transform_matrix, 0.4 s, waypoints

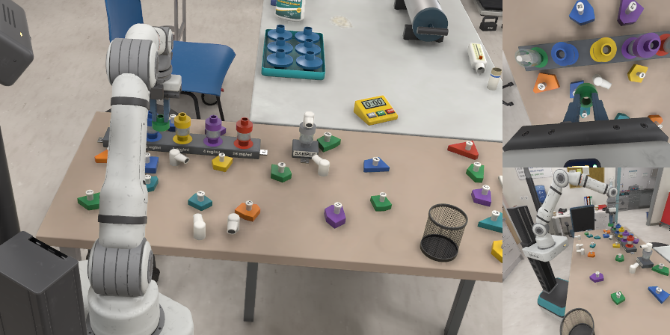R 570 310 151, 0 -1 -100, 48 -88 1, 21. Base. Camera -646 -695 1109, 70 41 -58, 54 -84 5
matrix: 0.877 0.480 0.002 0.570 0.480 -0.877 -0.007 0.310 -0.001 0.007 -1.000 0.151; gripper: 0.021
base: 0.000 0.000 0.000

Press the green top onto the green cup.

matrix: 0.877 0.480 -0.002 0.577 0.480 -0.877 0.005 0.442 0.001 -0.005 -1.000 0.157; gripper: 0.009
